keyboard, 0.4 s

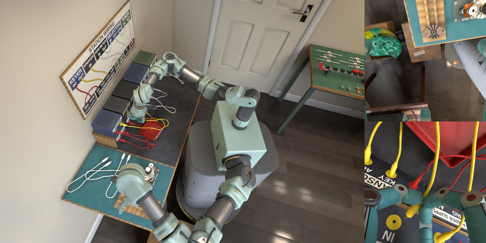R -214 1078 736, -23 97 7, -26 1 -96, 3, tips 0 -13 133, 4 3 132, -8 5 131. L -120 880 220, 0 100 0, -6 0 100, 142, tips 0 82 147, 71 -41 147, -71 -41 147. Base. Camera 1190, 4 83 56, 100 -5 0

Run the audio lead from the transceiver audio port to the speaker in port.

R> a3 w1 x3 thumb 0 -1 1 index 1 0 1 middle -1 0 1
